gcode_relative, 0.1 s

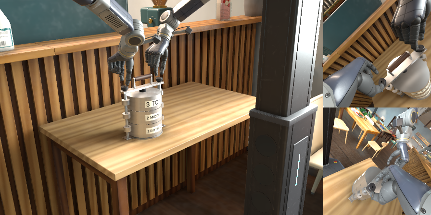R 484 -93 240, -3 11 -99, -34 93 11, 20, tips 15 22 124, 15 71 125, 6 43 74, -10 41 66, -21 39 60. L 488 81 242, 12 -3 -99, -97 21 -12, 19, tips 15 -23 124, 15 -71 125, 6 -44 74, -10 -41 66, -22 -40 59. Base. Camera -528 814 579, 70 -63 -34, -68 -74 -2

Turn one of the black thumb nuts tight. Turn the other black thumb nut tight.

T1 G91 G1 X0.1 Y0.5 Z-5.4 A-0.1 B0.0 C9.8 S19.8
T2 G91 G1 X0.0 Y0.7 Z-5.3 A0.1 B-0.1 C9.7 S18.9
